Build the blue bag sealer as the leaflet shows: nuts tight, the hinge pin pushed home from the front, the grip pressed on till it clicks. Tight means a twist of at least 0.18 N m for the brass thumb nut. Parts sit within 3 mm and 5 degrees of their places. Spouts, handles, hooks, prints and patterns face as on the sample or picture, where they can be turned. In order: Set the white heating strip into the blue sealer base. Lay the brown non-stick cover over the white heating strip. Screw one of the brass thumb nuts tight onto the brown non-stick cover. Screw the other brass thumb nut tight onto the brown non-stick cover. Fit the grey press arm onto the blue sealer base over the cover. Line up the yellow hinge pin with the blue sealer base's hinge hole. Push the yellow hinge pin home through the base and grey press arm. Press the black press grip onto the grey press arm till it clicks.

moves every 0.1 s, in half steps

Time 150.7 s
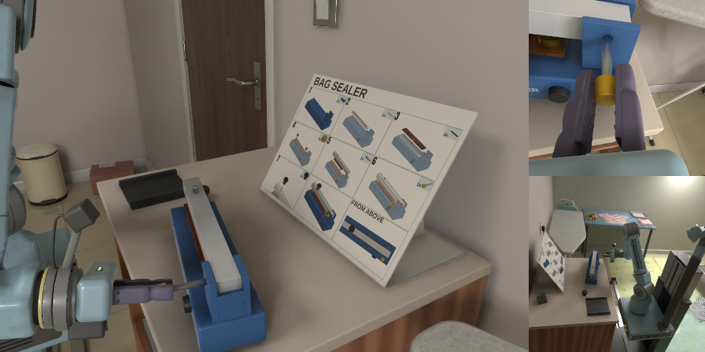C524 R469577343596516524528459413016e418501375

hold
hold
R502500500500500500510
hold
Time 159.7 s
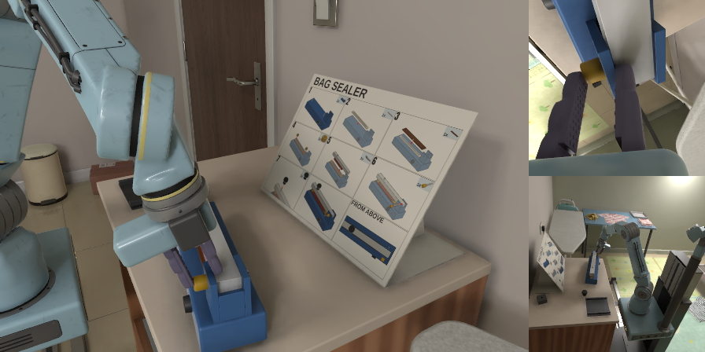C524 R480575348528596509591471530025e415494399

hold
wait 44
R498486500500500498524
R500466502
R500446502
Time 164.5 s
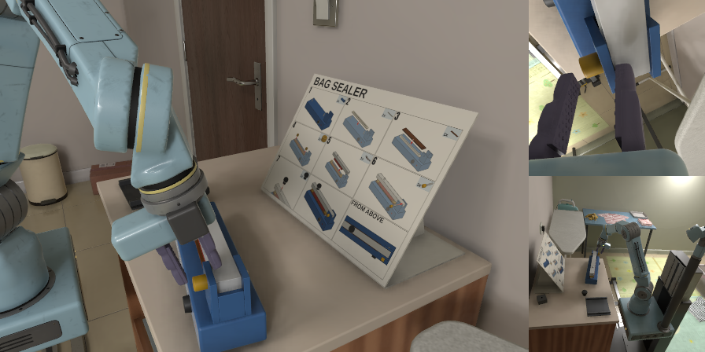C524 R480571348528596509591470529037e414493399

R500444506500498502500
R496456532
R492476562500498504500
R486494589498496506500
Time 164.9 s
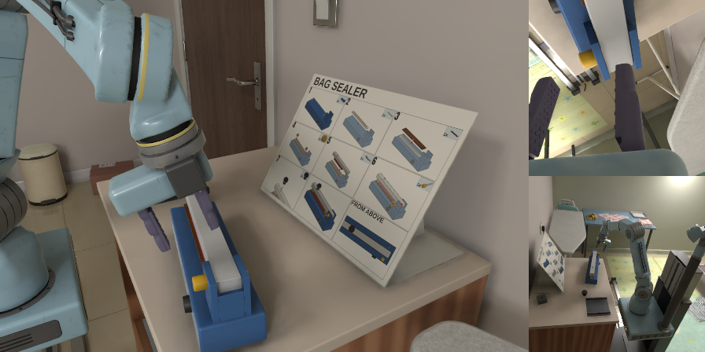C524 R479562355526596509591472531049e407490402

R484502607497496508500
R482506615497496508500
R482508615497494508500
R482508613497494508500
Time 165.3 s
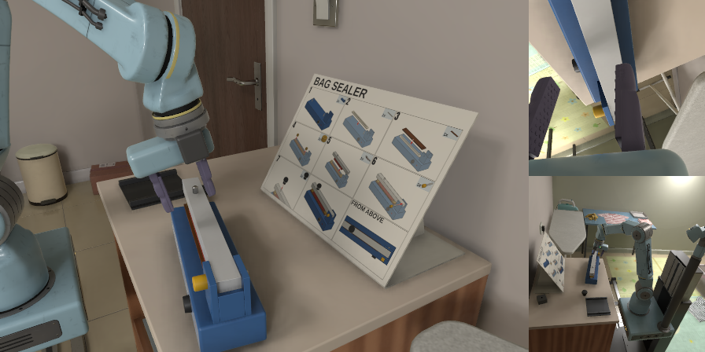C524 R476563379521597508591478534049e396486409

R482508617495494510500
R482508617495494510500
R482508615497492510500
R482510615497494510500
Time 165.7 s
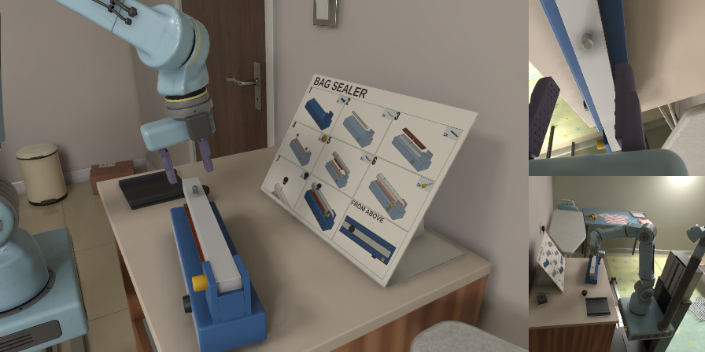C524 R472565405514599506591485539049e389485412

R482512615495494510500
R482518615495494510500
R482522613497494510500
R482530611497494508500
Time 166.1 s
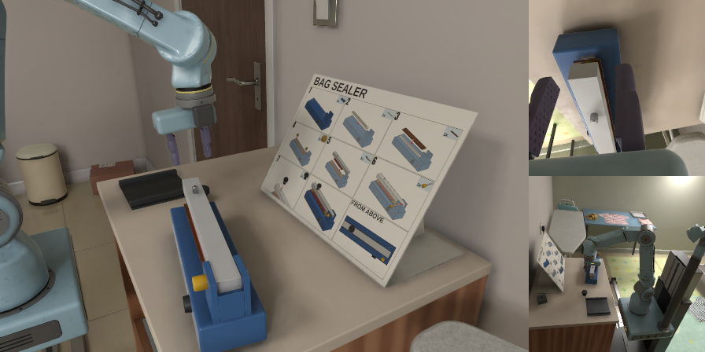C524 R468569430506600503590493543049e390486418

R485540605498494506500
R487556593498494506500
R489566575498496506500
R493562546498498504500
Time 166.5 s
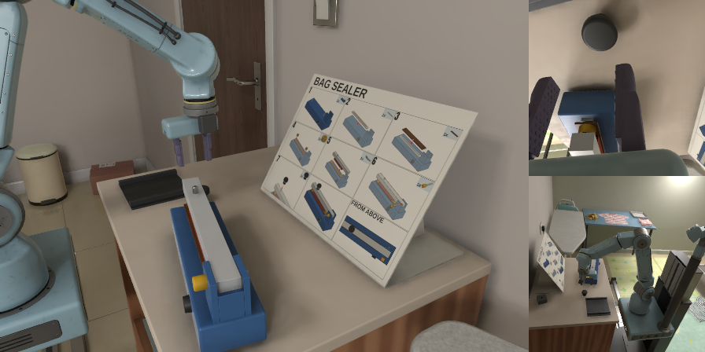C524 R465580450502600501588498547049e396489429

R497548518500498502500
R498524502
hold
R500500500
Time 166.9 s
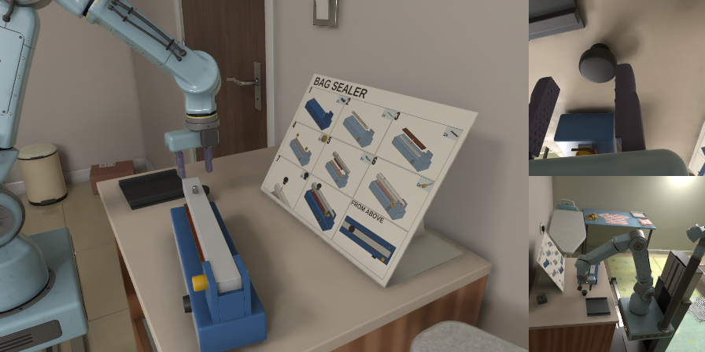C524 R464587453501600501588499548049e399490432

hold
hold
hold
R505514492498500502500
R507528482
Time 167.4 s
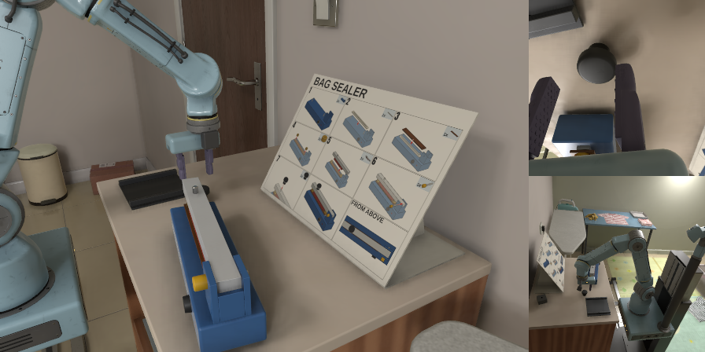C524 R465589452500600500588500548049e400491433

R507538480
R505542484e521512518
R503538492
R498526496
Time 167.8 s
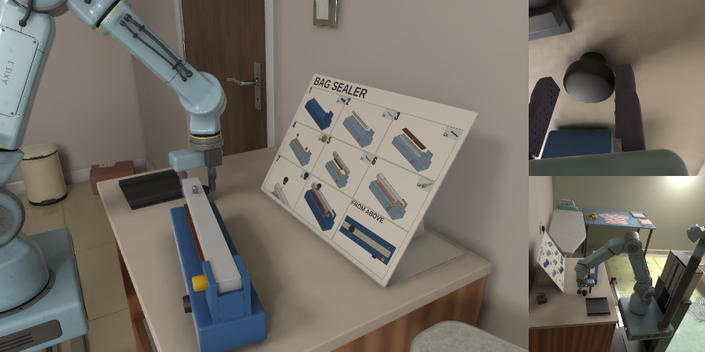C524 R466597449500600500588500548049e405493436

R496512496
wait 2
R500500500
hold
R500500500500500500460
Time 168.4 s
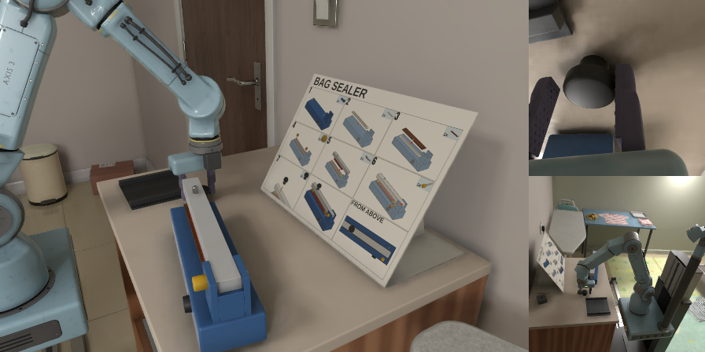C524 R466598449500600500588500548049e405494436

R500500500500500500460
R500500500500500500460
R500500500500500500463
hold
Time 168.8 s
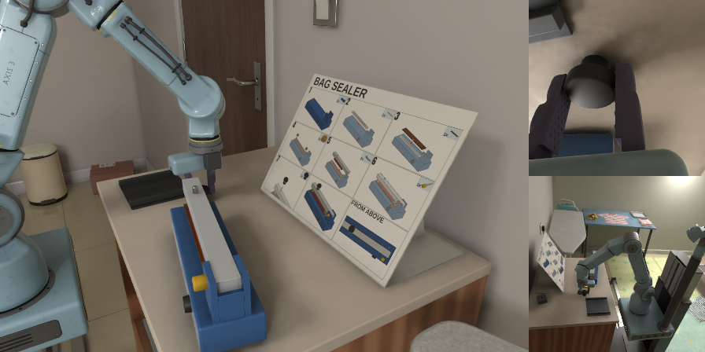C524 R466598449500600500588500548036e405494436

hold
R500496500
R500482500
R500464500
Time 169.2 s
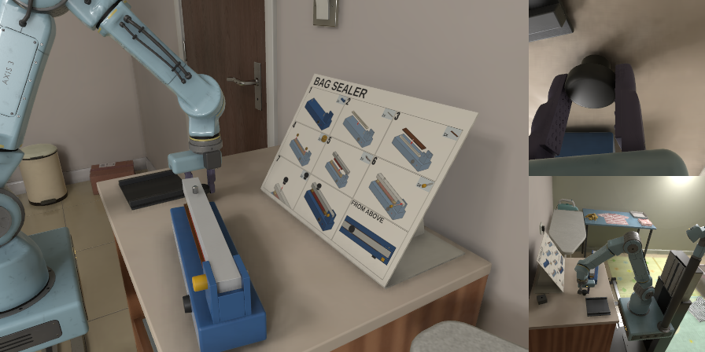C524 R466596449500600500588500548035e404493435

R503438492
R503418482
R505410460
R508416440
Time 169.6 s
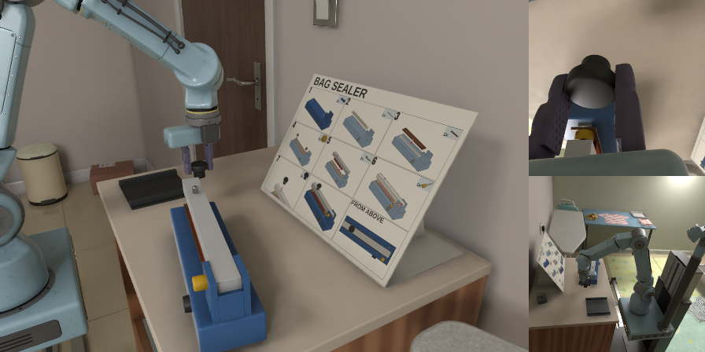C524 R466580444500600500588500548035e397489428

R512430419
R511446407
R511456401
R511460401
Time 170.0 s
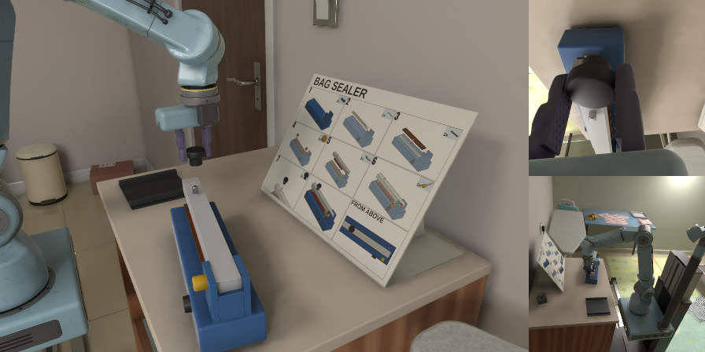C524 R468567425500600500588500548035e393486419

R513468407
R512476413
R508492438
R505506464
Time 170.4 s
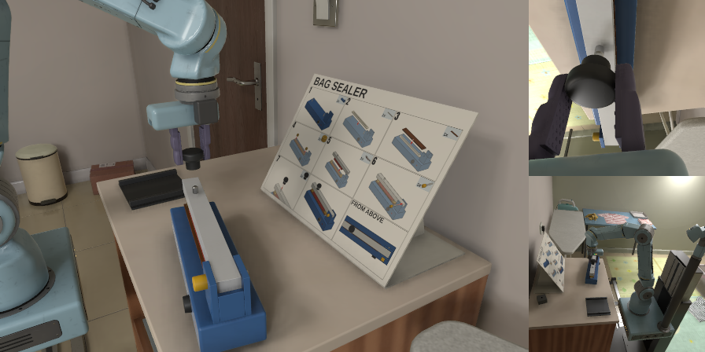C524 R470562406500600500588500548035e393486415

R501508486
R500504496
hold
hold
hold
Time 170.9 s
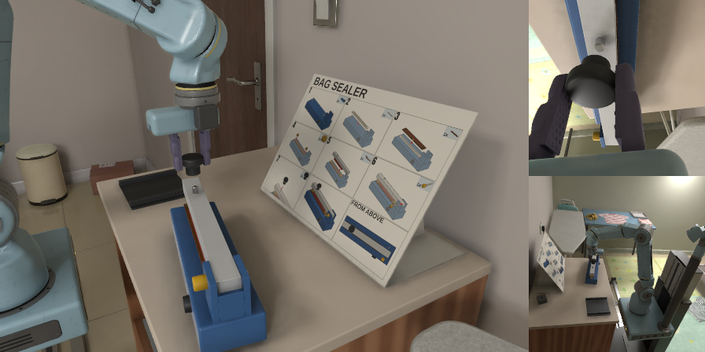C524 R471563405500600499588500548035e394486415

R500516502502502500500
R502532502
R502534502
R500526500
